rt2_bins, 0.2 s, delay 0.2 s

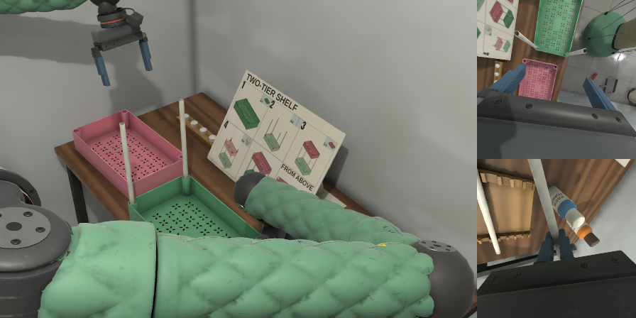R 729 -71 878, 50 -23 -83, 80 48 35, 12. L 619 457 1127, 0 -30 -95, -100 0 0, 110. Base. Camera -27 -769 1879, 51 62 -60, 78 -63 0

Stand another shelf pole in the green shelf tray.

0 133 137 136 113 111 146 255 128 128 128 128 128 128 0 128 128 128
